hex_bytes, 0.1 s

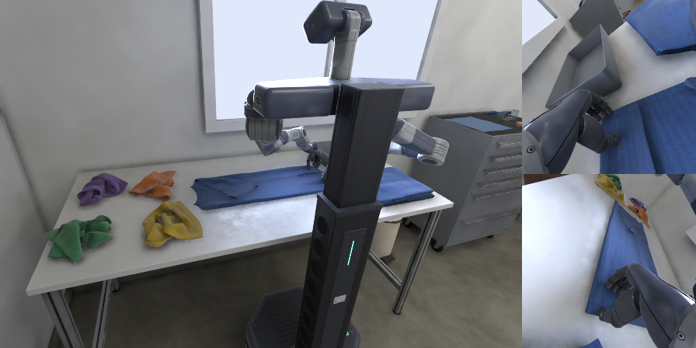R 378 673 1225, -1 100 0, -99 -1 -12, 38, tips 15 20 124, 21 73 125, 4 73 125, -13 73 122, -28 76 109. L 312 673 1418, 2 100 2, -85 3 -53, 38, tips 15 -20 124, 21 -73 125, 4 -73 125, -12 -74 122, -28 -76 110. Base. Camera 1491, 2 46 89, 100 -4 0

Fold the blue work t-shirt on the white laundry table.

80080080080080080099C8008008008008008008008008008008008008008008008027FE80780080080098B7F18057FF8097F47FE800800800800800800800800800800800800
